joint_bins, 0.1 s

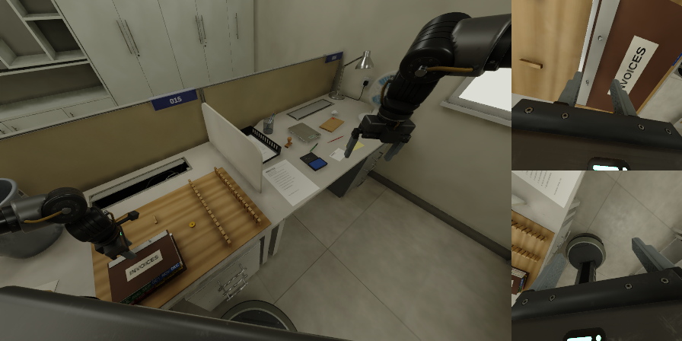R joints 125 28 -126 90 -72 31 147, 569 -285 428, 0 0 -100, 0 -100 0, 110. L joints 26 81 -55 118 -67 -21 78, 294 497 121, 0 0 -100, -67 -74 0, 47. Torso joints 830. Base. Camera 131 10 776, 69 8 -72, 12 -99 0

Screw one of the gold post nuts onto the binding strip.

128 128 128 127 128 128 128 255 118 139 123 136 144 126 139 109 128 128 128 128
